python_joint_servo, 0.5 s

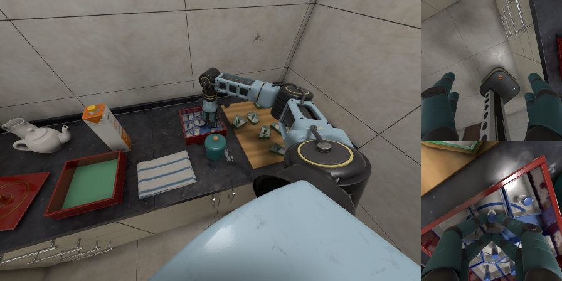R joints 65 59 -68 80 -102 88 72, 518 -390 795, -1 0 -100, -59 81 1, 10, tips 18 -13 131, 19 13 131, -19 7 129, -19 -7 129. L joints 115 109 -96 133 -84 108 -23, 289 406 940, 0 0 -100, 67 -74 0, 112, tips 19 66 131, 19 -66 131, -19 -66 131, -19 66 131. Torso joints 605. Base. Head -40 52. Camera 110 -48 1298, 47 -40 -78, -64 -77 0
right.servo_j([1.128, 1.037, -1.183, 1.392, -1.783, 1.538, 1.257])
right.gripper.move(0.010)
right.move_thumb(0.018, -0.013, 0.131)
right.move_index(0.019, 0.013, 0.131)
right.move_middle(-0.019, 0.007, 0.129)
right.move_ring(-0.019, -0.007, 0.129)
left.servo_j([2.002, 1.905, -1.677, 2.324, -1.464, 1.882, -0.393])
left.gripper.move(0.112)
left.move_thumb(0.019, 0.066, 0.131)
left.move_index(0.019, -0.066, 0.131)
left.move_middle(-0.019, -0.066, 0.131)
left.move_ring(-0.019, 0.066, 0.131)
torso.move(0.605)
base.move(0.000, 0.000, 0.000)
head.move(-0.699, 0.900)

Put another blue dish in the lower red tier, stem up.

right.gripper.move(0.019)
right.move_thumb(0.018, -0.017, 0.131)
right.move_index(0.019, 0.018, 0.131)
right.move_middle(-0.019, 0.013, 0.130)
right.move_ring(-0.019, -0.013, 0.130)
